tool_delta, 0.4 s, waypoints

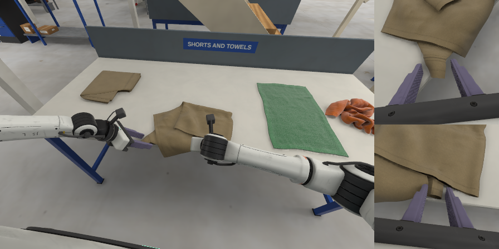R 89 543 359, 8 82 57, 99 0 -14, 38. L -185 545 383, 44 82 37, 64 0 -77, 60. Base. Head 9 49. Camera 1366, 0 75 66, 100 0 0

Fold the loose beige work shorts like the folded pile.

R500500500500500500500 L500500500500500500477 B500500500
